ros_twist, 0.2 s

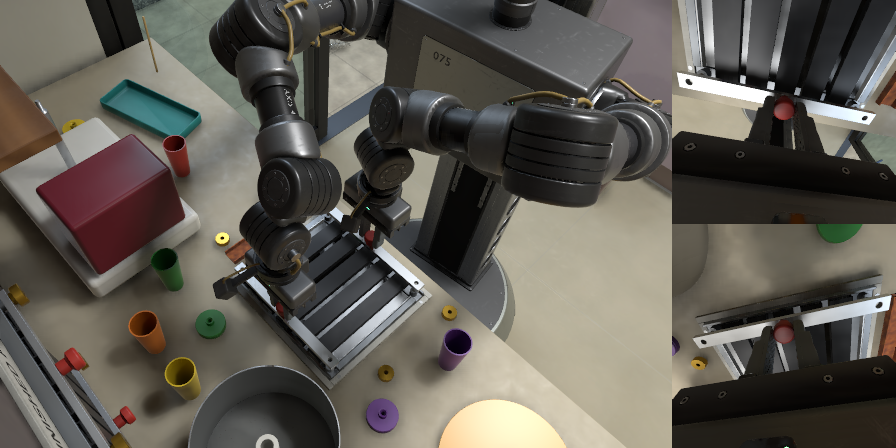R 580 -29 72, 0 0 -100, -12 -99 0, 23. L 377 -5 73, 0 0 -100, -12 -99 0, 23. Base. Camera 855 281 886, -46 -35 -82, -64 77 3

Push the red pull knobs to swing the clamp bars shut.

right_twist: {linear: {x: 0.001, y: 0.000, z: -0.017}, angular: {x: 0.00, y: 0.00, z: 0.00}}
right_gripper: {position: 0.015}
left_twist: {linear: {x: 0.000, y: 0.000, z: -0.021}, angular: {x: 0.00, y: 0.00, z: 0.00}}
left_gripper: {position: 0.015}
cmd_vel: {linear: {x: 0.000, y: 0.000}, angular: {z: 0.00}}
